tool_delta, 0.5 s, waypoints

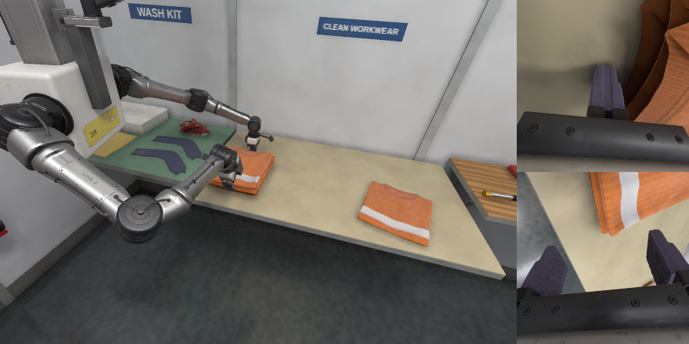R -70 583 819, 15 82 55, 20 -57 79, 94. L 7 737 1281, 0 100 -2, -28 -2 -96, 0. Base. Camera 1555, 3 57 82, 100 -5 0

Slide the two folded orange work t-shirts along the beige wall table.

R500500500 L500500500 B499493500
